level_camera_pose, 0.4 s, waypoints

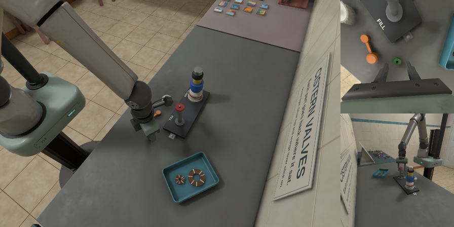R -104 602 314, 0 100 0, 51 0 -86, 49. Camera 646, -4 83 55, 100 4 0
R474650328500600500551500414049

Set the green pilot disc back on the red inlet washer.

R474658328500600500551500414049
